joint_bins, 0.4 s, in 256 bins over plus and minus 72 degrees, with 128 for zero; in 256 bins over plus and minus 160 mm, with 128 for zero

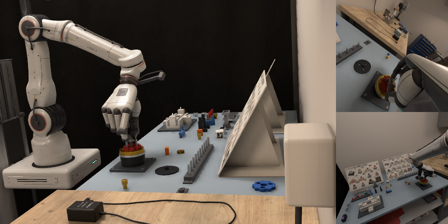R joints 4 -4 122 -65 80 85, 468 -168 89, 0 -3 -100, -5 -100 3, 9, tips 25 45 155, 26 86 157, 9 64 89, -15 61 79, -31 59 72. Torso joints 407. Base. Camera 940 -1378 424, -26 95 -19, 96 25 -9

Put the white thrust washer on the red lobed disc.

128 128 129 128 127 129 0 128 128 128 128 128 128 128 128 128 128 128 128 128 128 128 128 128 128 128
